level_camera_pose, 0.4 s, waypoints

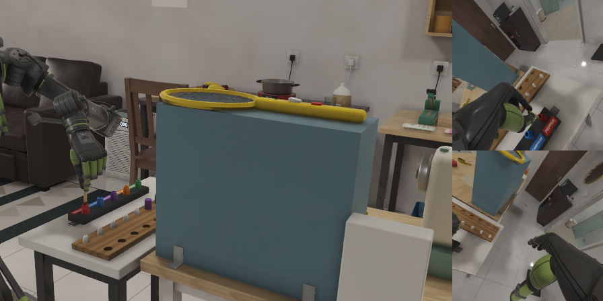R -496 250 1002, 0 100 0, 81 0 -59, 96, tips 15 -12 123, 21 106 124, 4 106 125, -13 107 122, -28 104 102. L -345 441 1182, 2 100 -3, -65 4 76, 0, tips 15 -38 124, 16 -56 126, 6 -44 67, -10 -41 60, -21 -40 54. Base. Camera 538, 1 27 96, 100 -4 0
R376563501500600500581500441096t500500500i500500500m500500500r500500500l500500500 L414610546502600497435504576000t500500500i500500500m500500500r500500500l500500500 B500500500

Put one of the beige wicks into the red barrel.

L414611545502600497435504576000t501495499i501505499
